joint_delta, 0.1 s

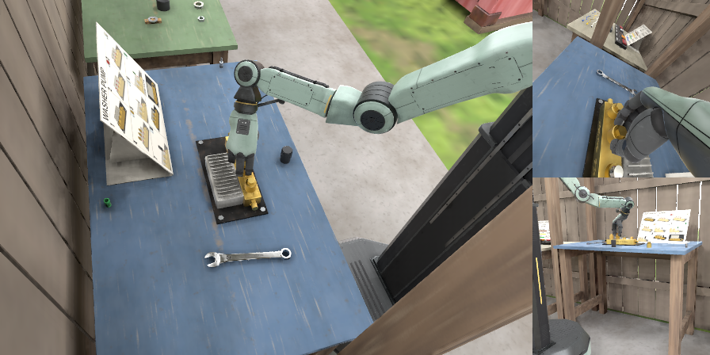R joints 43 32 56 35 -100 -106, 542 -284 935, -1 0 -100, 41 91 -1, 25, tips 19 33 148, 31 78 150, 8 77 150, -13 51 68. Torso joints 822. Base. Camera 788 372 1817, -26 -54 -80, -95 30 11

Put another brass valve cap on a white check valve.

R515426621523571673485t500511498i499496499m500494498r500499500 B500500500
